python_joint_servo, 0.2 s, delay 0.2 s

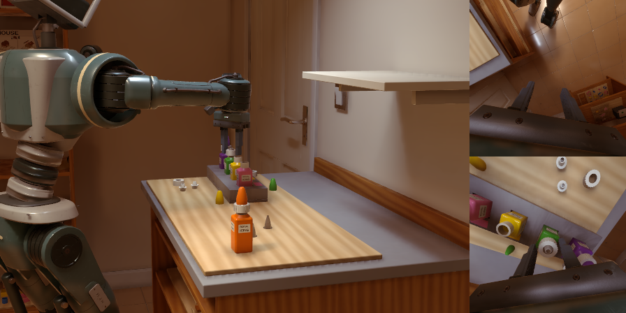R joints 86 32 -85 78 -94 92 -135, 548 -179 984, 0 0 -100, -1 100 0, 44. L joints 79 64 -62 122 -85 108 -106, 373 272 1066, 1 0 -100, -29 96 0, 52. Torso joints 424. Base. Camera -931 -1433 1320, 75 63 -18, 64 -77 0
right.servo_j([1.498, 0.566, -1.478, 1.360, -1.644, 1.608, -2.361])
right.gripper.move(0.044)
left.servo_j([1.373, 1.118, -1.074, 2.123, -1.484, 1.881, -1.854])
left.gripper.move(0.052)
torso.move(0.424)
base.move(0.000, 0.000, 0.000)

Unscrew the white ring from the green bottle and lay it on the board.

right.servo_j([1.485, 0.568, -1.465, 1.361, -1.650, 1.608, -1.461])
left.servo_j([1.367, 1.120, -1.077, 2.126, -1.490, 1.874, -1.855])
torso.move(0.427)
